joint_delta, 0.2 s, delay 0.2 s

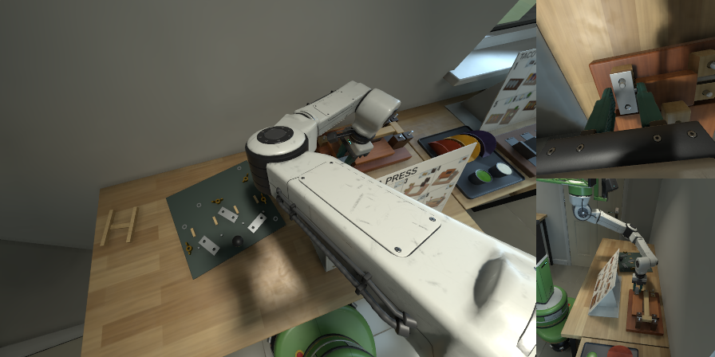R joints -25 67 99 86 -67 -80 25, 763 -191 74, 0 0 -100, 100 1 0, 34. Torso joints 578. Base. Head -17 63. Camera 503 176 619, 43 -13 -89, -29 -96 0

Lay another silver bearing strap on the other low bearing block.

R485522496529481486470503 B500500500 E500500
